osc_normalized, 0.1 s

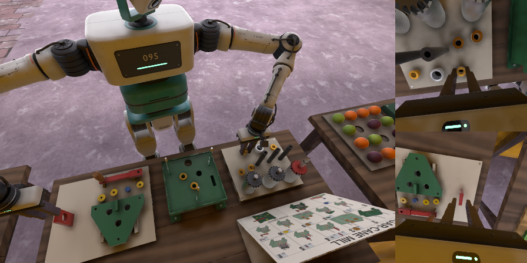R 407 -453 119, 0 0 -100, -10 -100 0, 30. L 380 328 25, 0 0 -100, -10 -99 0, 27. Base. Camera 688 -46 760, -54 22 -81, 35 94 2

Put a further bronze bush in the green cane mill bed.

[0.000, 0.000, 0.000, 0.000, 0.000, 0.000, 0.53, -0.001, 0.001, 0.106, 0.000, 0.000, -0.020, 1.00, 0.000, 0.000, 0.000]
